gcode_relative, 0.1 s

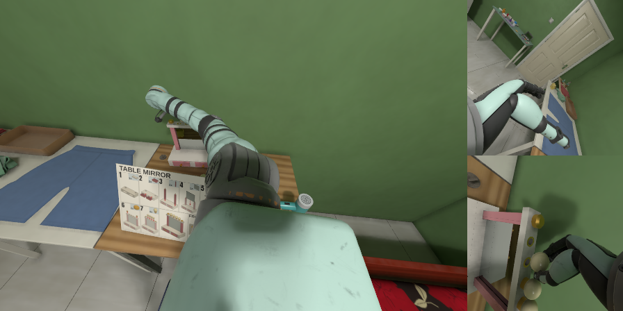R 383 -744 270, -58 -29 -76, 62 -77 -18, 16, tips 10 24 104, 18 52 105, 4 52 105. L 407 108 363, 48 -88 1, -84 -46 29, 81, tips 13 10 103, 18 -89 104, 3 -89 105. Base. Head -80 45. Camera 30 -82 721, 9 -70 -71, -98 -17 5

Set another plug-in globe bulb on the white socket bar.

T1 G91 G1 X-0.2 Y-0.4 Z-2.2 A0.0 B0.0 C0.0 S0.4
